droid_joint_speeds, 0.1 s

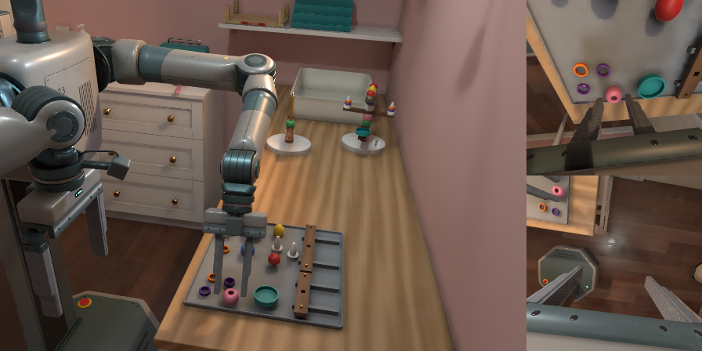R joints 104 85 -83 140 -73 102 -123, 343 -410 226, 0 0 -100, 0 -100 0, 128. L joints 91 4 -108 95 -94 47 7, 539 -193 42, 3 -42 -91, 100 7 0, 45. Torso joints 632. Base. Camera 685 -894 698, -11 88 -47, 99 16 5

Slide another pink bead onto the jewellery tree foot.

[0.00, 0.00, 0.00, 0.00, 0.00, 0.00, 0.00, 0.00, -0.06, -0.01, -0.03, -0.03, -0.06, -0.03, 0.00, 0.65, 0.000, 0.000, 0.000, 0.00]
